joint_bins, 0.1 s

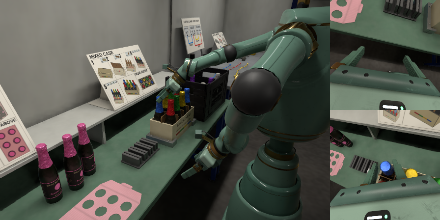R joints 72 -2 -88 72 52 -67 -105, 562 137 220, 59 34 -74, 50 -87 0, 42. L joints 53 82 -122 127 -15 -58 -49, 280 369 84, 64 0 -77, 0 -100 1, 110. Torso joints 402. Base. Camera 42 994 610, 45 -79 -41, -87 -50 1

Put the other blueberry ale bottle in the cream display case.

130 128 129 130 131 125 128 98 128 128 128 128 128 128 128 255 128 128 128 128
